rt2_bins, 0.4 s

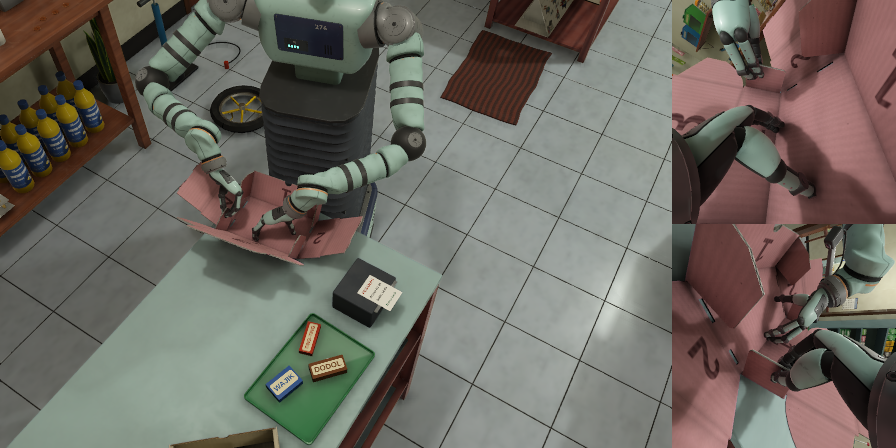R 552 -109 871, 55 -10 -83, 19 98 1, 0, tips 12 34 104, 17 44 105, 5 44 104. L 547 17 813, 4 -1 -100, -38 92 -3, 81, tips 12 9 103, 18 -87 105, 4 -89 105. Base. Camera 1463 382 2180, -58 -13 -80, -23 97 2

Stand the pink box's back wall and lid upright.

0 116 129 122 127 124 128 255 128 128 128 128 128 128 128 128 128 128 128 128 128 128 128 1 129 127 127 128 128 128 128 128 128 128 128 128
